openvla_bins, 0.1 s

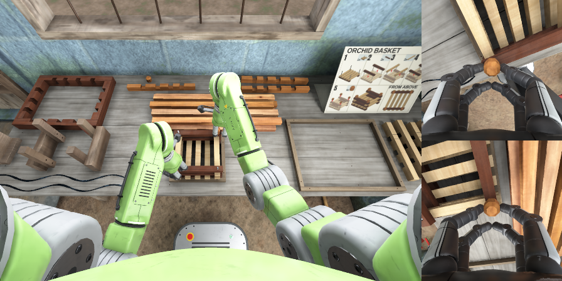R 42 -42 808, 0 47 88, 18 -87 46, 25, tips 18 -20 146, 18 21 147, -18 8 143, -18 -8 143. L -141 112 728, 0 47 88, 91 36 -20, 25, tips 19 20 146, 18 -20 146, -18 -7 142, -18 7 142. Base. Head 0 62. Camera 1606, 0 -47 -88

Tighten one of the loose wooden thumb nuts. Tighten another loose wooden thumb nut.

128 128 128 128 126 125 21 128 126 129 128 132 129 128 128 128 128 128 128 128 128 128 129 126 125 19 128 131 130 128 123 130 128 127 129 128 129 129 128 128 128 128 128
